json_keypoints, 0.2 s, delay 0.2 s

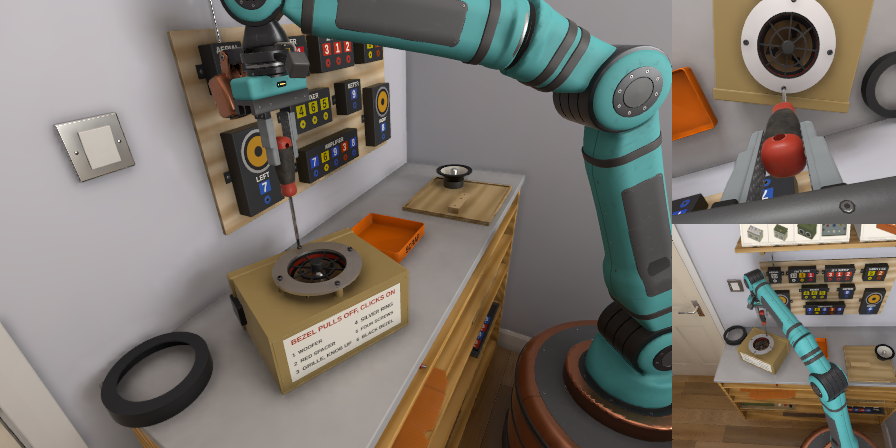R 716 358 1144, 0 0 -100, 24 97 0, 30. Camera 377 824 1301, 43 -78 -46, -90 -43 -10
{"arm": {"points": [715.3, 357.5, 1264.4, 709.6, 333.2, 1144.3, 721.5, 381.9, 1144.4]}}

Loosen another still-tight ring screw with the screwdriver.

{"arm": {"points": [713.9, 356.9, 1263.8, 694.2, 351.5, 1143.7, 733.8, 362.0, 1143.8]}}
